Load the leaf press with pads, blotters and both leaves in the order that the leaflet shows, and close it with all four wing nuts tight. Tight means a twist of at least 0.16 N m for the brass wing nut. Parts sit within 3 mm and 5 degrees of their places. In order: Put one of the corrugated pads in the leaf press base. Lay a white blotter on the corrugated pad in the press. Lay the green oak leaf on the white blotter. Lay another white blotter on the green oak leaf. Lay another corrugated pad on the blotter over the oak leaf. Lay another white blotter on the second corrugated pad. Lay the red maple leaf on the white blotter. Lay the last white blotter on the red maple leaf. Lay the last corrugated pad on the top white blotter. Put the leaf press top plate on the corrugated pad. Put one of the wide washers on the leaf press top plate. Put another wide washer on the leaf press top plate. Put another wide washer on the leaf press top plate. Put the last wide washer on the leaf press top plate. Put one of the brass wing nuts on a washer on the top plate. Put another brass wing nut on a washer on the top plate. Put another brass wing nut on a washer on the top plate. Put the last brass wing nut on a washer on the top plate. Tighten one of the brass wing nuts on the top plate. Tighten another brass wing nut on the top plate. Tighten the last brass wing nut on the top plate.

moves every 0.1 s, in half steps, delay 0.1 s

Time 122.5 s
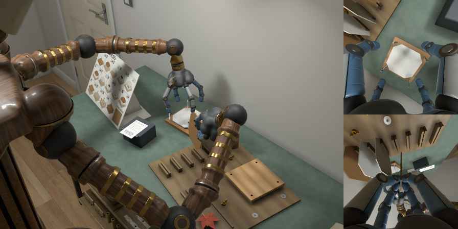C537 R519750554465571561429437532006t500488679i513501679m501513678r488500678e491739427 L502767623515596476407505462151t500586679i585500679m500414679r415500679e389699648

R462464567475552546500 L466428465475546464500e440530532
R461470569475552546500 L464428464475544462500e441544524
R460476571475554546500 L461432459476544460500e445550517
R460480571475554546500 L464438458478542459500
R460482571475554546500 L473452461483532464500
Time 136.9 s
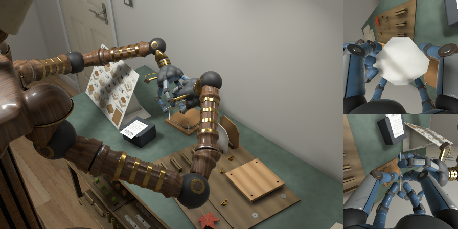C537 R502739588465570562537450578026t500477678i523500679m500522679r478500679e504729450 L497752602533569435414551510137t500580679i579501679m500423679r423501679e371722653

R501490492
R507478481 L495502502
R513462469 L493508508e498500499
R518464449498498495500t500494500i506500500m500506500r494500500 L492518516503492510500e499488504
R519484426492492487500t500488500i512500500m500511500r488500500 L493526527510480525500
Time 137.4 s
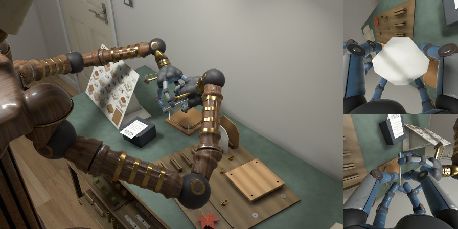C537 R504733582465571562536450578027t500477678i523500679m500523679r477500679e504726448 L496754604533569436414550509137t500580679i579501679m500423679r423501679e370722653

R516502410490488482500t500484500i517500500m500516500r484500500e497478448 L497530533515472535500
R513514407490486482500t500483500i519500500m500518500r482500500e492482444 L503530535518468538500
R513522407490484482500t500483500i519500500m500519500r481500500e487488445 L508530537520464539500
R511526408489484483500t500483500i519500500m500519500r481500500e486490449 L512526538520462534500
R510528410487484483500t500488500m500514500 L515526537521462531500i493498500
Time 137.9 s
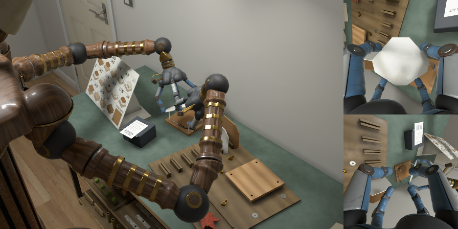C537 R510737558471581552518452586074t500452679i547500679m500546679r454500678e502722432 L497763614523586455403519486137t500580679i579501679m500423679r423501679e376710654

R508530412487484483500 L519526536524462529500
R507534413487484483500 L522526533524462528500
R507536413486484485500e479494452 L523526531525460526500i493499500
R505536413486484485500e477490452 L524530529526458524500
R505536413486484485500e476492453 L522532527529458521500
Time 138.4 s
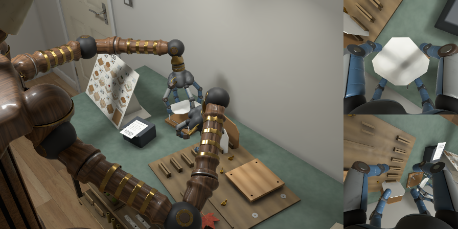C537 R513746533478589539498459591094t500443679i557500679m500557679r443500678e495722416 L503771624510598481412499453137t500580679i579500679m500423679r423501679e390699647

R506538415486482485500 L518532521526464517500
R506538415484482484500 L510526514521472512500
R504540417484484486500 L504518508515482505500
R504540417486484487500
R506542417485484488500e468494457
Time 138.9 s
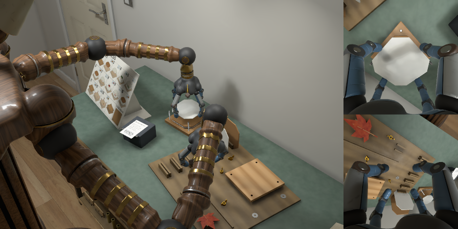C537 R516758509486596525479472594094t500443679i557500679m500557679r443500678e486722402 L507779629500600500428500431137t500580679i579500679m500423679r423501679e402696637

R506544417483482488500e468490459 Le510494495
R505546419483482488500e467492461
R505548419485482488500e464496462
R504550421485482488500e466496465
R503552425482484490500
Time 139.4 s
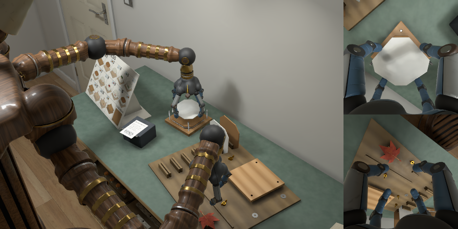C537 R518771486494599511460488591094t500443679i557500679m500557679r443500678e475721389 L507779629500600500428500431137t500580679i579500679m500423679r423501679e403695637

R503548436484486490500
R502540452488488492500
R500524470493492495500
R500508489
R498500499 Li493500500
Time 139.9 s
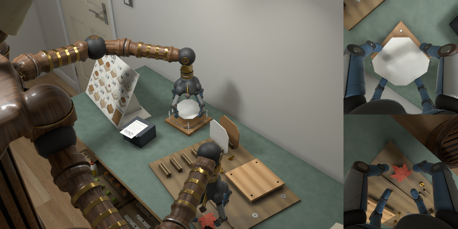C537 R520782472500600501450499587094t500443679i557500679m500557679r443500678e467721382 L507779629500600500428500431137t500580679i579500679m500423679r423501679e402695637

hold
hold
Li493499500
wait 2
R495516502 L496516501t499500500i495499500m500503500r504499500
R492534504 L494536500t500501500i496499500r503499500
R493534502 L494542500i497499500m500502500
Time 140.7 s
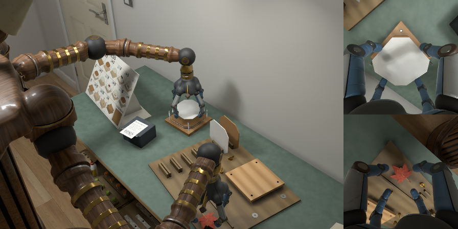C537 R519784472500600500450500587094t500443679i557500679m500557679r443500678e467722382 L507780629500600500428500431137t500580679i579501679m500423679r423501679e402696637

R496524501 L496534501500500500500t500501500m500501500r502499500
R498514499 L496526499t500501500
R496508499t500502500i497500500m500498500r502500500 L496518499i497499500
R496504501t500508500i492500500m500492500r507500500 L498512499t500501500i498499500m500501500r502499500
Rt500511500i488500500m500488500r511500500 L497508501t500501500
